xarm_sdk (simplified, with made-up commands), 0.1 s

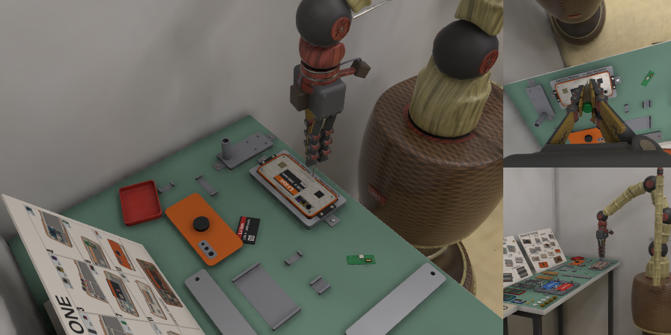R 440 23 954, -1 1 -100, 9 100 0, 10. Base. Camera 843 512 1567, -33 -61 -72, -86 51 -4
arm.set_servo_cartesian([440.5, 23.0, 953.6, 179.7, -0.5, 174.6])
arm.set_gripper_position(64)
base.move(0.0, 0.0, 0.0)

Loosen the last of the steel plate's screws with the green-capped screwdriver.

arm.set_servo_cartesian([441.8, 7.8, 953.3, 180.5, -0.4, 145.1])
arm.set_gripper_position(0)
base.move(0.1, -0.2, 0.0)
